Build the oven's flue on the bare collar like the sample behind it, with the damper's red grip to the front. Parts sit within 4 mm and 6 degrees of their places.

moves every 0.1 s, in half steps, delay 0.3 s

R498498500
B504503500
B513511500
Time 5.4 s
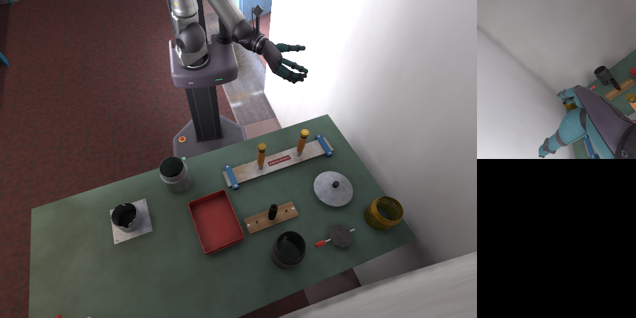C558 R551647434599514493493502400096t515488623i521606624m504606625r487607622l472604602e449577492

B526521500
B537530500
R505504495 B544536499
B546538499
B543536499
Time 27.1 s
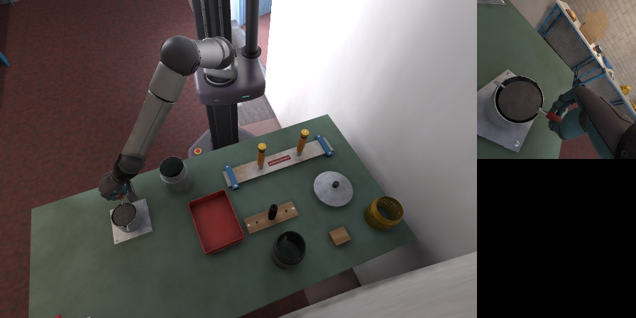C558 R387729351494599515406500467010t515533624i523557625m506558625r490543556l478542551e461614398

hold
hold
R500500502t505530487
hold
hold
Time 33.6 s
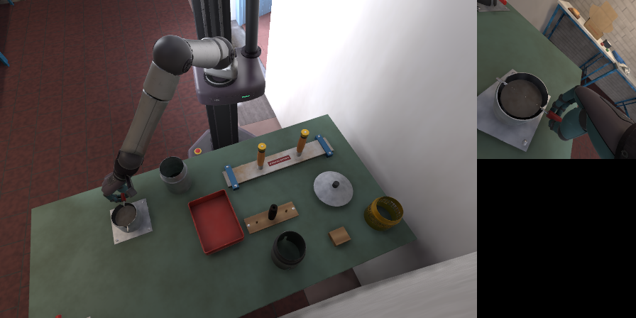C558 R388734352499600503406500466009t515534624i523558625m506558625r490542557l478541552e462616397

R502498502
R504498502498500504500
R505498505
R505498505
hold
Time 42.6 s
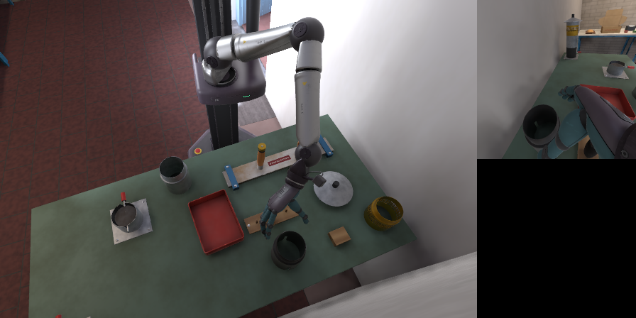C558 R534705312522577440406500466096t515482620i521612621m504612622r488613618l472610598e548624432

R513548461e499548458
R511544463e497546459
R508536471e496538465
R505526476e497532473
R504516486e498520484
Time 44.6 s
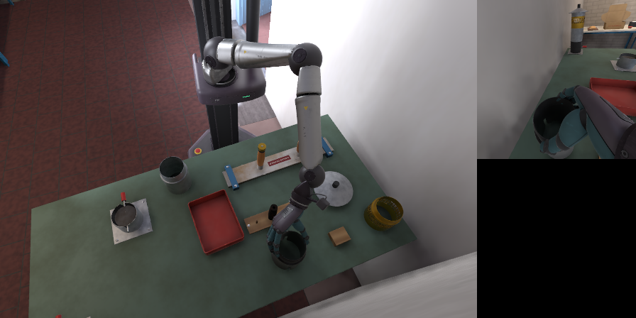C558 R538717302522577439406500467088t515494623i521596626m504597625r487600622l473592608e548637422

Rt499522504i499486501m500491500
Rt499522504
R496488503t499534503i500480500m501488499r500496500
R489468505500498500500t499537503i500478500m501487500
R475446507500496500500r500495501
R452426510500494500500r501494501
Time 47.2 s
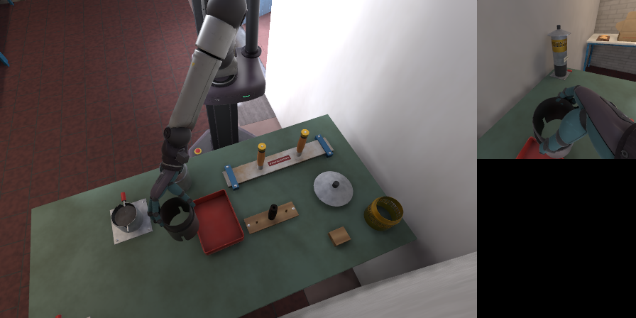C558 R447693321535577446416500445088t515492624i521594625m504596625r487599622l473587610e492594417

R361496533500490500500
R361498533500490500500
R369502532500492500500
R380504530500494500500i499477500r501496500
R398508526500494500500
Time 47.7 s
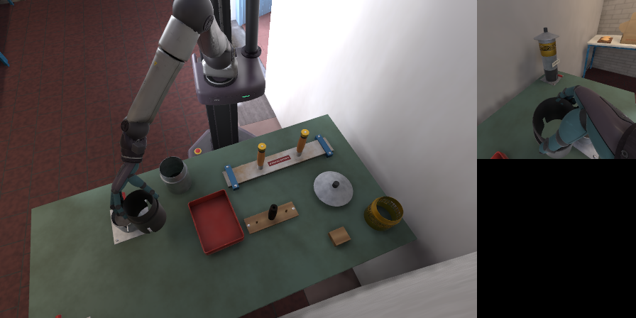C558 R419692328539577449420500439088t515492624i521594625m504596625r487598622l473587610e471595415

R421512521
R446512514498496500500
R471508509
hold
Rt501533503r501495501
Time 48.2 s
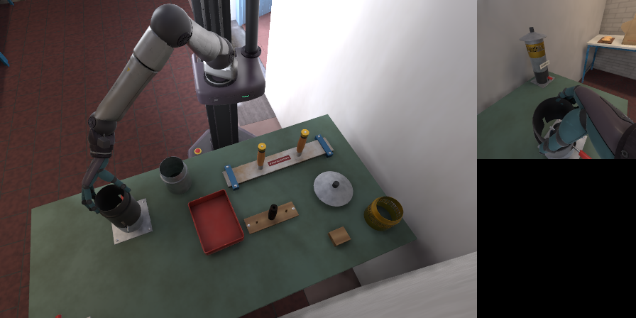C558 R397694333541577451423500436088t515492624i521594625m504596625r488599622l473587610e457601411

hold
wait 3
R506496503
hold
hold
hold
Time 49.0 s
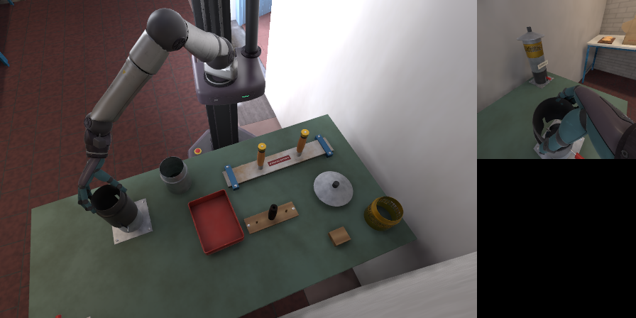C558 R394695333542576451424500435088t515492624i521594625m504596625r488598622l473587610e454603410

hold
R500504502504498502500
R498514500507496505500
R496526500
R498534500
R498536502
R500536502t501532504i499476500r500496500
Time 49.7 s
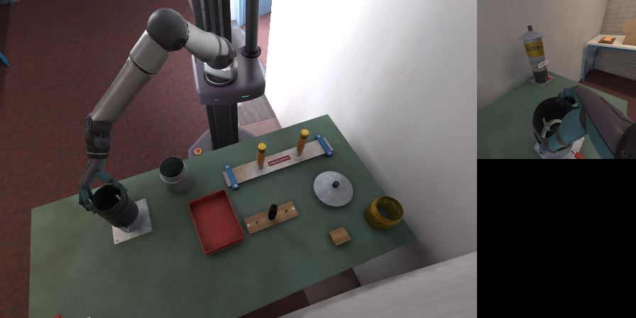C558 R395696333541578452424500434088t515492624i521594625m504596625r488598622l473587610e454604409

R500538504
R502538504
R502540504
R502538502t501532504r500495501
R502538502
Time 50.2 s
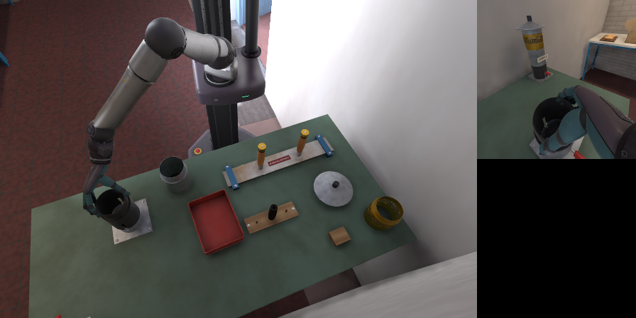C558 R394704333541579454425501434090t515490624i521594625m504596625r488598622l473587610e452608406

R502536502
R500530502
R500522502
R500512502
hold
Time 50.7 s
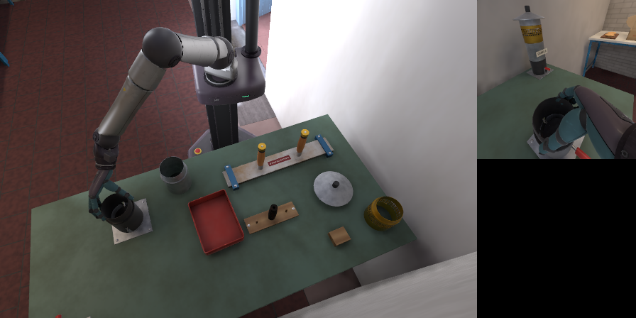C558 R395713333541579454425501434089t516491624i521594625m504596625r487598622l473587610e449612404

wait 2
Rt500523504i499482501m501490500r501497500
Rt500508502i500494501m500497500r500499500
Rt500499499i500501500m500501500r500501500l500501500
Rt500497498i500503500m500503500r500503500
R502498502t500496497i500505500m500505500r500503500l500505498
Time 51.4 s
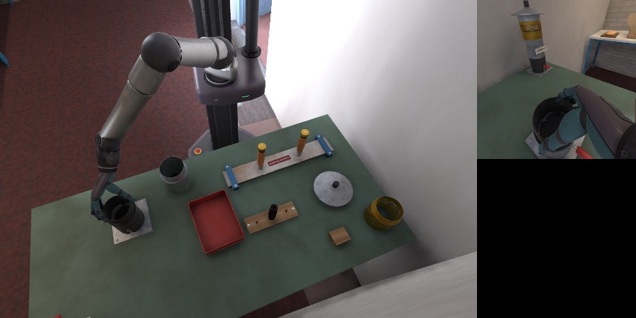C558 R394716333541579454425500434091t516490624i521595625m504596625r487599622l473587610e448614402

Rt499489493i500518494m500516496r500513497l499518492
Rt499491495i500514495m500514496l500517492
Rt500496498m500509497
Rt499502502i500502500l501504497
Rt497503502l500504497
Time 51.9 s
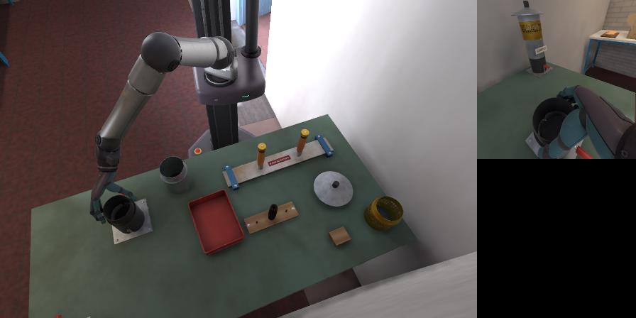C558 R394716333541579454425500434096t516482619i521607622m504607624r487607620l472599605e448614402

Rt498501501
Rt501500500i500499500
hold
hold
hold
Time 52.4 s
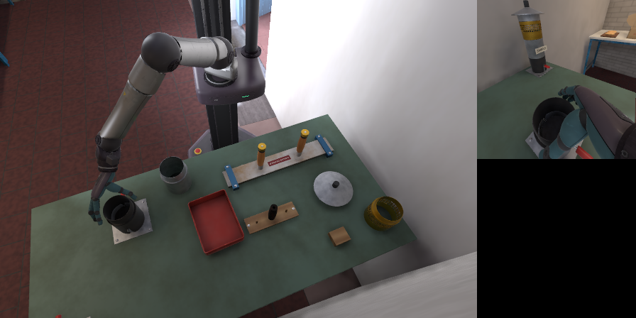C558 R394716333541579454425501434096t513482620i521613621m504612622r487613619l473605601e448614402

hold
R500496504
R497490508l499504498
R492480513
R486468518l499504497
R481458524
R476450529
R474446533
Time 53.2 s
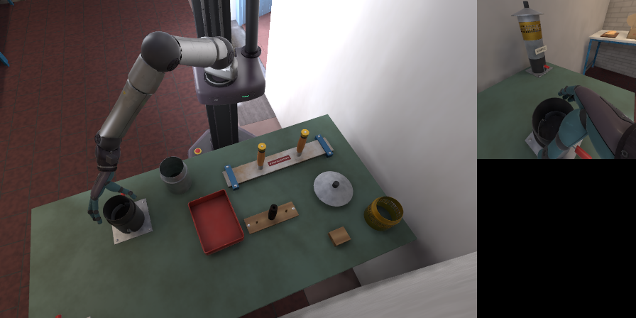C558 R394715334541579454425501434096t515482620i521612621m504612622r487613619l472608599e448614403

R474448531
R479454528
R488468519
hold
hold
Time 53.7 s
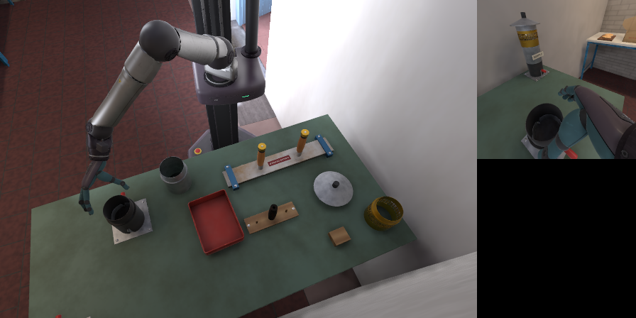C558 R389706339541579454425500434096t515482620i521612621m504612622r487613619l472610598e448609407

hold
R500498502
hold
R507492509
R518482518
R536474535500502502500
R554478553500504502500
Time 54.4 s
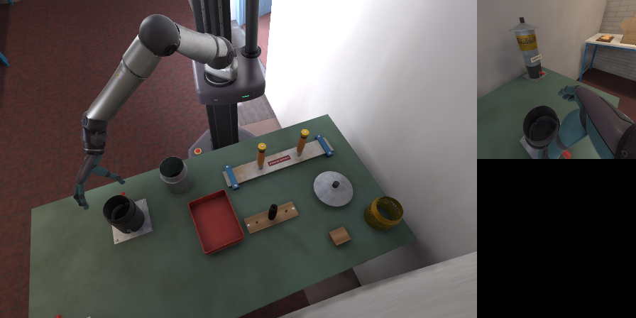C558 R387702341541579454425501434096t515482620i521612621m504612622r487613619l472610598e448607409

R572486569500506500500e552448539
R587496583500506500500
R596504590500506500500
R601510595500506500500
R601512597500506500500
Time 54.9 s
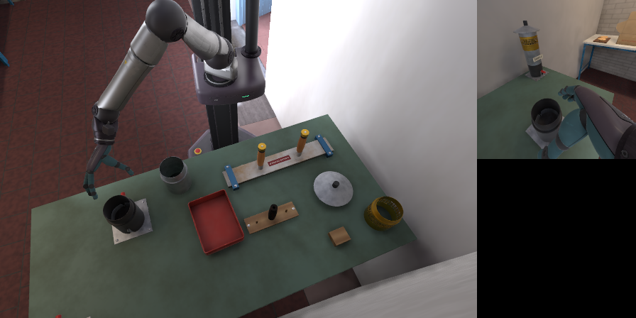C558 R398699351539579453423500436096t515482620i521612621m504612622r487613619l472610598e456598416

R599514597500506500500
R594516592502506500500
R585516583
R572514569500504500500
R557512557
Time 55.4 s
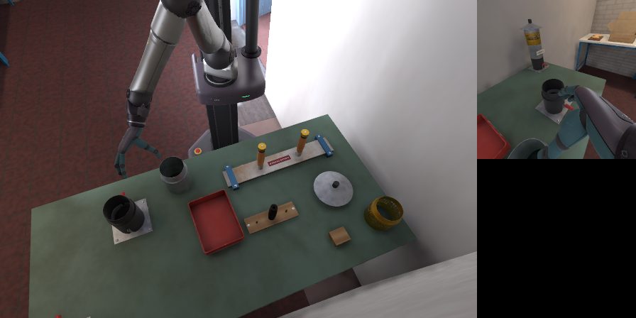C558 R418701370536579451420499440096t515482620i521612621m504612622r487613619l472610598e465589426

R542508539500502500500
R523504523
hold
R502500504500500498500
hold
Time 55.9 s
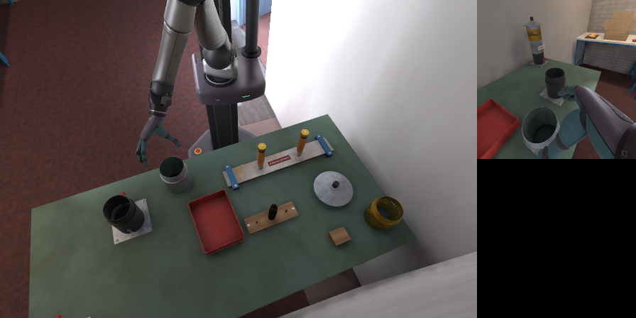C558 R429704381535579450419499442096t515482620i521612621m504612622r487613619l472610598e469586431

hold
R505512493e503510474
R512526483
R520542472
R522550466
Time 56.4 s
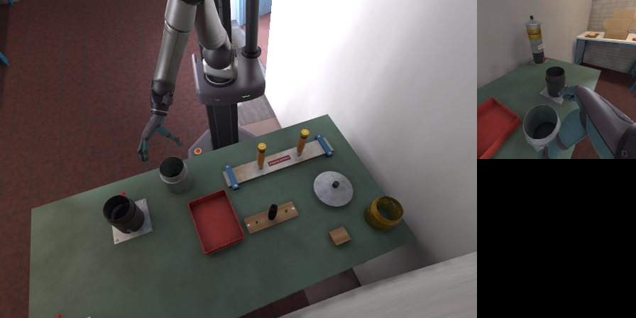C558 R430704381535579450419500442096t515482620i521612621m504612622r487613619l472610598e469586431

R522550466
R522548468
R519540476
R514530482
R509518491
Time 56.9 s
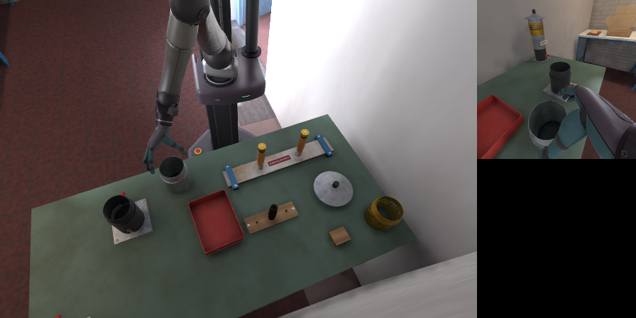C558 R434712375536579450419500442096t515482620i521612621m504612622r487613619l472610598e469592420

hold
R502502500
Rt500503502i500494503m500495503r500493503l500494504
Rt500511505i500488505m500489504r500487503l500490507
Ri500488504m500489503r500488502l500490506
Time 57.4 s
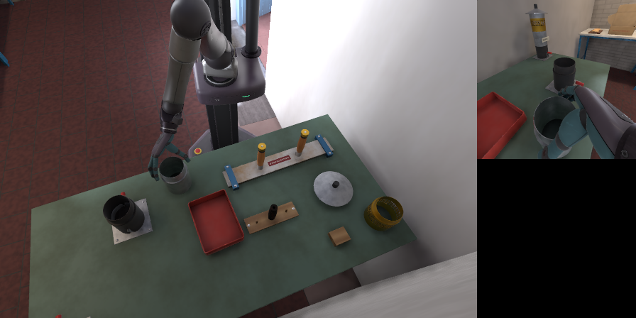C558 R436718372535579450419500442096t515482620i521612621m504612622r487613619l472610598e469597413

Rt500510503i500490502m500489501l501492504
Rt500501500i500498501m500495500r500499500l501495503
Rt500497499m500495500l500498501
Rt500508502i500492501m500498500r500497501l500497502
Rt500522504i499484502m500496500r500496501
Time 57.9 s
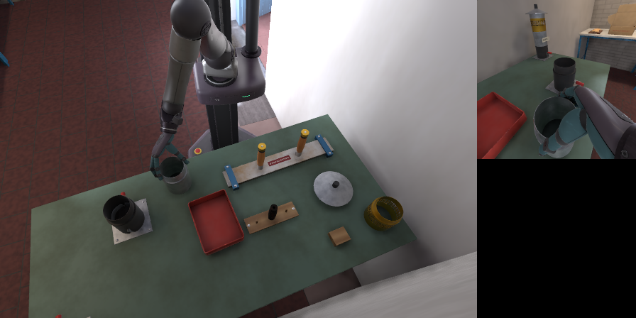C558 R436717372535579450419500442094t515490624i521600625m504599625r487601621l472598605e470597413

Rt501535504i499480502m500494501r500495501
Ri499485501m500493500
Rt500535503i499481501m501488500r501495501l500496501
Rt499533502i499481500
Rr501494501
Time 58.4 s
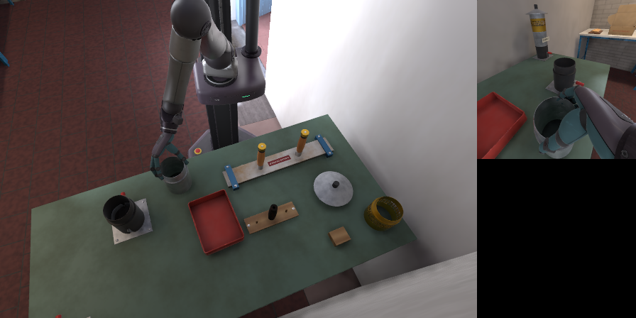C558 R436717372535579450419500442089t516493625i521596626m503598626r487600622l472595607e470597413

hold
hold
R498478502500506498500
R498454502500510498500
R494422497498518498500
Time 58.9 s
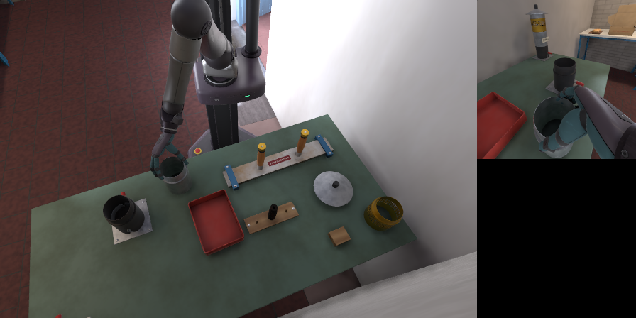C558 R436717372535579450419500442088t517494625i522596625m504598625r487600622l472591608e470597413

R489400493498522500500
R478384483498526500500
R465376472500528500500
R449378456500530500500
R436386444500530500500
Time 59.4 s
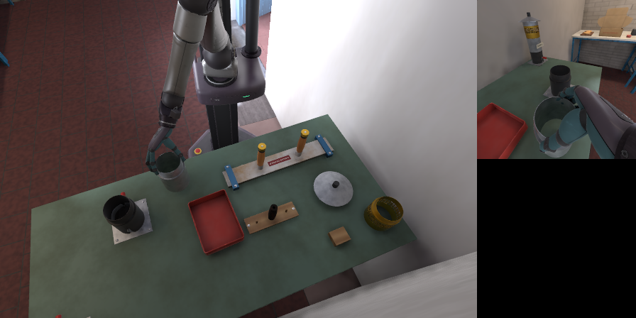C558 R435706371531579447413500450088t515494625i522596625m504598625r487600622l472591608e474588425

R426402433500530500500
R419416424500532500500
R411430417500532500500
R408442412500532500500
R402454410500530500500
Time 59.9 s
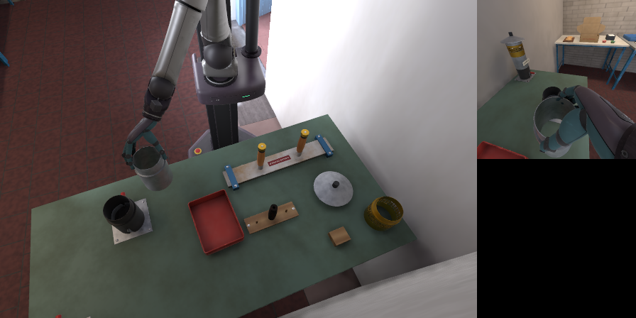C558 R423683361519579442405501469088t515494625i521596625m504598625r487600622l472591608e478580446

R402466410498530500500
R409486416498528500500
R422506428498526502500t500531502i498480501
R446526449500522502500
R467538470500518502500
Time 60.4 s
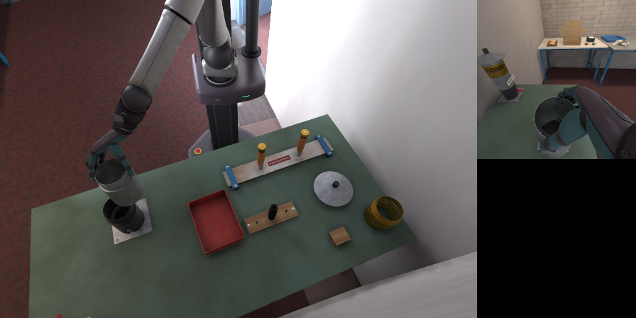C558 R402673340506579439400501493088t515494625i521596625m504598625r487600622l472591608e474585432

R487530488
R496516498
hold
R500498504
hold
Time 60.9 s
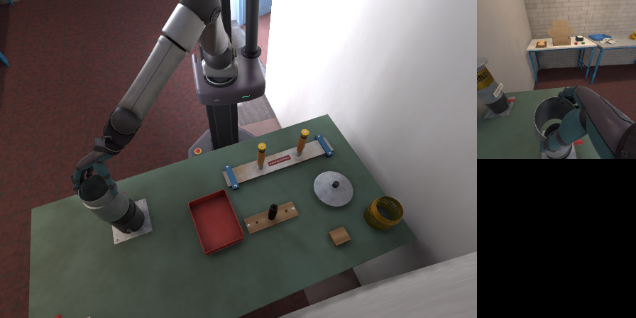C558 R394679333498579439400501504088t515494625i521596625m503598625r487600622l472591608e476592419

hold
hold
hold
R498498504
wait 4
R504500500504500500500
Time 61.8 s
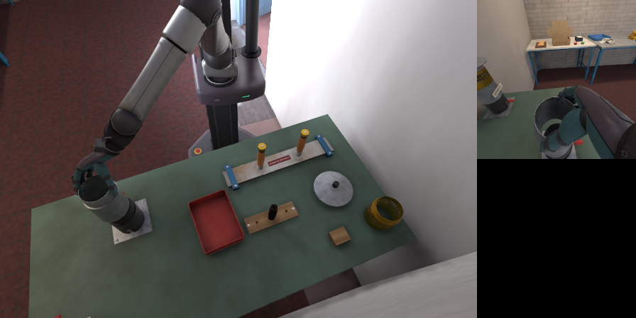C558 R394679333498579439400500504088t515494625i521596625m503598625r487600622l472591608e476592418

R508506499508500501500e503504494
R510516499510500503500e506508487
R508524499508500503500e506514481
R506532501
R502534502
R502536502
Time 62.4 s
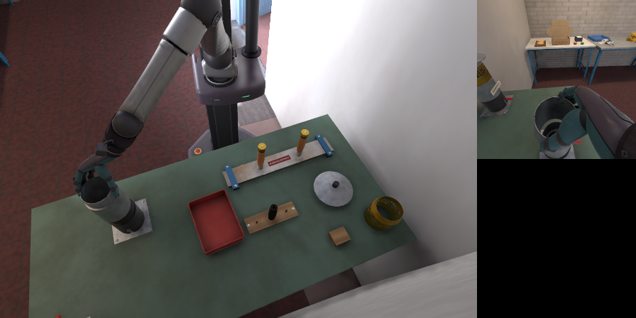C558 R395681333497581442400499504088t515494625i521596625m503598625r487600622l472591608e476593417

R500534502
R500528504
R500522504
R502512504
Rt499530503m502487500
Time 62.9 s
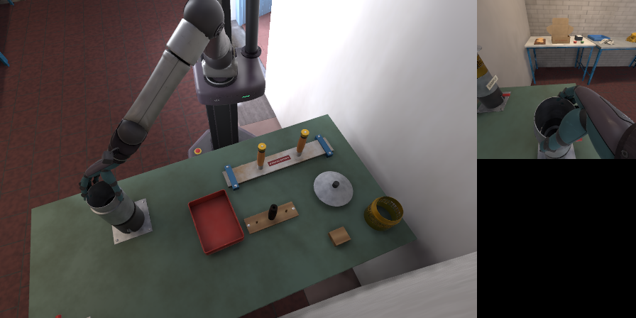C558 R395689332497582443400499504088t515494625i521596625m503598625r487600622l472591608e478597412

hold
hold
R500498502
hold
R500500502t500516503i500490501m501494500r500498500
Rt500501500i500500501m500500501r500500501
